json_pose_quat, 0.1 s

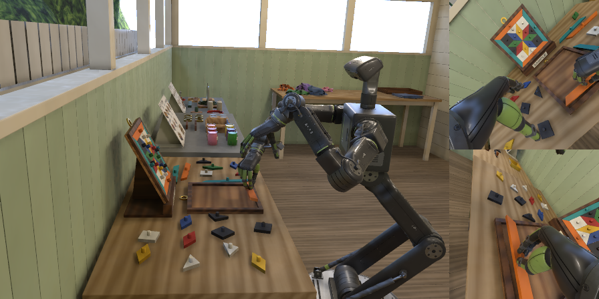R 493 185 65, 0 9 -100, 45 89 8, 6, tips 15 34 124, 23 54 125, 6 56 126, -10 42 57, -22 42 52. L 453 379 259, 0 0 -100, -100 0 0, 96, tips 15 12 123, 21 -106 124, 4 -106 125, -13 -107 122, -28 -104 102. Base. Camera 405 1772 666, 12 -95 -27, -99 -14 3
{"right": {"position": [0.493, 0.185, 0.065], "rotation": [0.012, -0.229, -0.972, -0.045], "gripper": 0.006, "thumb": [0.015, 0.034, 0.124], "index": [0.023, 0.054, 0.125], "middle": [0.006, 0.056, 0.126], "ring": [-0.010, 0.042, 0.057], "little": [-0.022, 0.042, 0.052]}, "left": {"position": [0.453, 0.379, 0.259], "rotation": [0.001, 0.707, -0.707, 0.000], "gripper": 0.096, "thumb": [0.015, 0.012, 0.123], "index": [0.021, -0.106, 0.124], "middle": [0.004, -0.106, 0.125], "ring": [-0.013, -0.107, 0.122], "little": [-0.028, -0.104, 0.102]}, "base": [0.000, 0.000, 0.000]}

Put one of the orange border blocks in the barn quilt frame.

{"right": {"position": [0.492, 0.185, 0.063], "rotation": [0.007, -0.225, -0.973, -0.047], "gripper": 0.000, "thumb": [0.014, 0.041, 0.122], "index": [0.023, 0.051, 0.124], "middle": [0.006, 0.051, 0.124], "ring": [-0.010, 0.043, 0.057]}}
